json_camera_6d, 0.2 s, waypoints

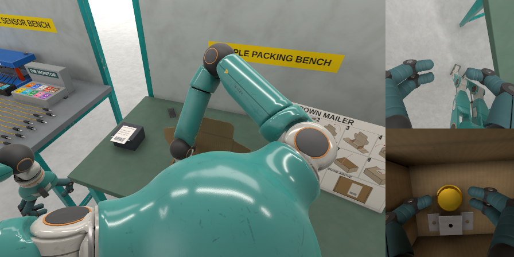R -10 195 881, 13 55 83, 93 22 -29, 57, tips 0 -36 134, 12 36 136, -12 40 139. L -433 232 658, -8 69 72, 67 -49 55, 48, tips 0 33 129, 12 -32 131, -12 -32 131. Base. Camera 752, -1 -76 -65
{"right": {"position": [-0.010, 0.195, 0.881], "rotation": [0.337, -0.809, 0.481, 0.933, 0.219, -0.285], "gripper": 0.057, "thumb": [0.000, -0.036, 0.134], "index": [0.012, 0.036, 0.136], "middle": [-0.012, 0.040, 0.139]}, "left": {"position": [-0.433, 0.232, 0.658], "rotation": [-0.734, -0.531, 0.424, 0.674, -0.493, 0.550], "gripper": 0.048, "thumb": [0.000, 0.033, 0.129], "index": [0.012, -0.032, 0.131], "middle": [-0.012, -0.032, 0.131]}, "base": [0.000, 0.000, 0.000]}

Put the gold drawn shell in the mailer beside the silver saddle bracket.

{"right": {"position": [-0.013, 0.163, 0.848], "rotation": [0.337, -0.809, 0.481, 0.933, 0.220, -0.285], "gripper": 0.057, "thumb": [0.000, -0.037, 0.134], "index": [0.012, 0.036, 0.136], "middle": [-0.012, 0.037, 0.136]}, "left": {"position": [-0.433, 0.232, 0.658], "rotation": [-0.734, -0.531, 0.423, 0.674, -0.493, 0.550], "gripper": 0.049, "thumb": [0.000, 0.033, 0.130], "index": [0.012, -0.032, 0.131], "middle": [-0.012, -0.032, 0.131]}, "base": [0.000, 0.000, 0.000]}
